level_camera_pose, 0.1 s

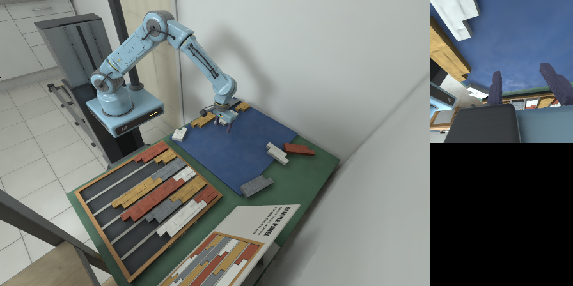R 56 617 683, -7 99 -8, 73 0 -69, 60. Camera 700, 5 74 67, 100 -7 0
R514654421493599492573500431060

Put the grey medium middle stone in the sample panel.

R517654436495600494573500432060
